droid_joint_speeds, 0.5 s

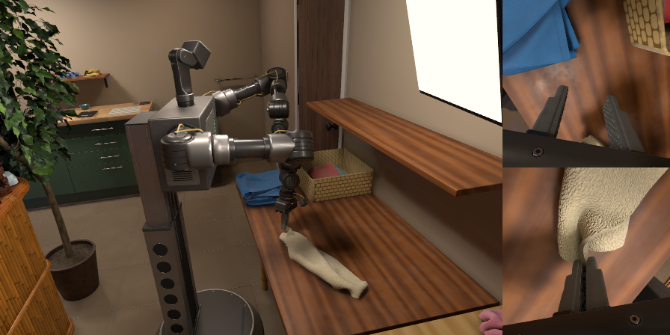R joints 88 -6 -122 94 -64 4 42, 400 -32 43, -13 -13 -98, -53 -83 18, 3. L joints 108 28 -116 130 -69 -4 80, 423 200 199, 9 1 -100, 94 -34 8, 42. Torso joints 796. Base. Camera 339 -1200 822, -5 92 -40, 100 2 -6

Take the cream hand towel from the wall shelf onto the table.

[0.05, 0.24, 0.12, 0.12, 0.08, 0.10, -0.03, 1.00, 0.07, -0.17, 0.08, 0.17, -0.06, -0.19, -0.24, 0.62, 0.000, 0.000, 0.000, 0.000]
